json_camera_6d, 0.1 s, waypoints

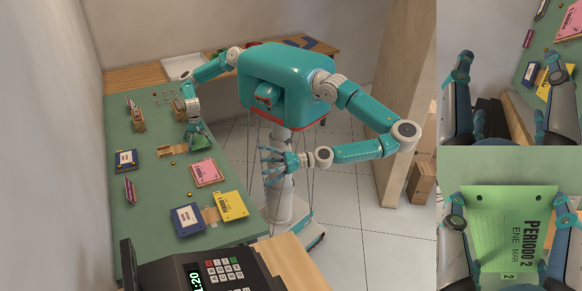R -109 -24 1686, 8 81 58, -90 -19 39, 126, tips 0 -80 119, 80 0 119, 0 79 119, -80 0 118. L 168 75 1173, -98 15 13, 9 -25 96, 126, tips 0 73 123, 73 0 123, 0 -73 123, -73 0 123. Base. Camera 964, -8 -81 -57
{"right": {"position": [-0.109, -0.024, 1.686], "rotation": [-0.427, 0.551, -0.717, -0.900, -0.186, 0.394], "gripper": 0.126, "thumb": [0.000, -0.080, 0.119], "index": [0.080, 0.000, 0.119], "middle": [0.000, 0.079, 0.119], "ring": [-0.080, 0.000, 0.118]}, "left": {"position": [0.168, 0.075, 1.173], "rotation": [-0.173, -0.957, -0.232, 0.089, -0.250, 0.964], "gripper": 0.126, "thumb": [0.000, 0.073, 0.123], "index": [0.073, 0.000, 0.123], "middle": [0.000, -0.073, 0.123], "ring": [-0.073, 0.000, 0.123]}, "base": [0.000, 0.000, 0.000]}

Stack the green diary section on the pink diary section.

{"right": {"position": [-0.110, -0.032, 1.679], "rotation": [-0.434, 0.550, -0.714, -0.897, -0.191, 0.399], "gripper": 0.126, "thumb": [0.000, -0.063, 0.125], "index": [0.054, 0.000, 0.126], "middle": [0.000, 0.053, 0.127], "ring": [-0.054, 0.000, 0.127]}, "left": {"position": [0.168, 0.076, 1.173], "rotation": [-0.173, -0.957, -0.232, 0.089, -0.250, 0.964], "gripper": 0.126, "thumb": [0.000, 0.073, 0.123], "index": [0.073, 0.000, 0.123], "middle": [0.000, -0.073, 0.123], "ring": [-0.073, 0.000, 0.123]}, "base": [0.000, 0.000, 0.000]}
